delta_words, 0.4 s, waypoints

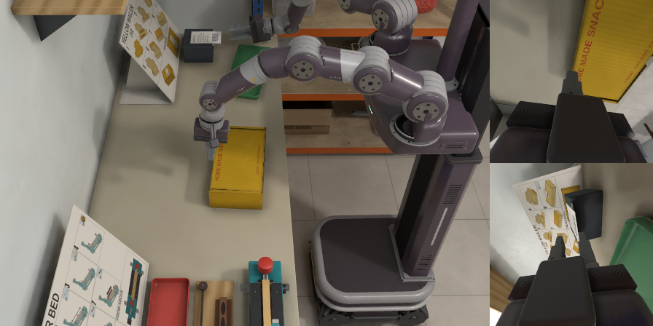R -48 1247 1835, -98 18 -1, 18 98 1, 28. L -100 1212 1165, -6 100 0, 100 6 -7, 0. Base. Camera 1344, 0 73 68, 100 0 0

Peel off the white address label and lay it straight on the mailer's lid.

R left 35 down 17 near 1 tipleft 5 close 8 L left 1 down 1 tipaway 0 B500500500
